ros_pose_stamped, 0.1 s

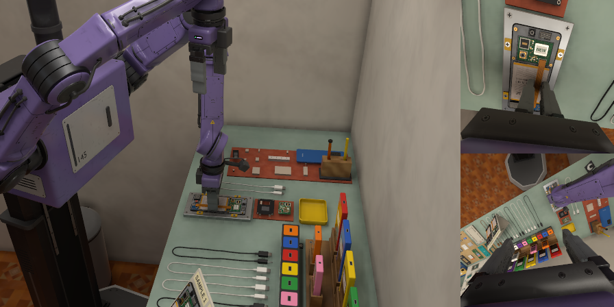R 419 60 493, 0 0 -100, 0 100 0, 94. L 363 177 31, 0 0 -100, 28 -96 0, 16. Base. Camera 837 -819 955, -32 76 -56, 92 39 0
right_pose: {position: {x: 0.4190, y: 0.0596, z: 0.4933}, orientation: {x: 0.000, y: -1.000, z: 0.000, w: 0.000}}
right_gripper: {position: 0.0940}
left_pose: {position: {x: 0.3630, y: 0.1774, z: 0.0308}, orientation: {x: 0.990, y: 0.142, z: -0.001, w: 0.001}}
left_gripper: {position: 0.0163}
base: {forward: 0.0000, left: 0.0000, turn_left: 0.000}

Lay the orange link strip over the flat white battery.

right_pose: {position: {x: 0.4194, y: 0.0599, z: 0.4932}, orientation: {x: 0.000, y: -1.000, z: 0.000, w: 0.000}}
left_pose: {position: {x: 0.3632, y: 0.1774, z: 0.0347}, orientation: {x: 0.990, y: 0.141, z: -0.002, w: 0.002}}
left_gripper: {position: 0.0161}
